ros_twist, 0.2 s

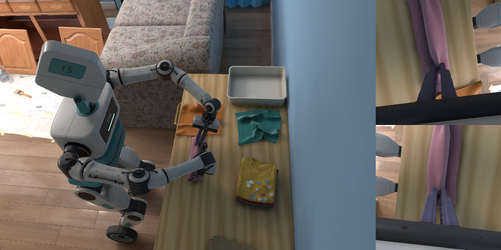R 517 -72 39, -32 24 -92, 94 -1 -33, 8. L 511 103 39, -33 -25 -91, -94 0 34, 10. Base. Camera 756 -845 1493, -17 58 -79, 98 14 -11

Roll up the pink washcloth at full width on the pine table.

right_twist: {linear: {x: 0.033, y: 0.001, z: -0.018}, angular: {x: -0.05, y: -0.57, z: 0.04}}
right_gripper: {position: 0.006}
left_twist: {linear: {x: 0.031, y: -0.002, z: -0.019}, angular: {x: 0.06, y: -0.57, z: -0.01}}
left_gripper: {position: 0.007}
cmd_vel: {linear: {x: 0.000, y: 0.000}, angular: {z: 0.00}}
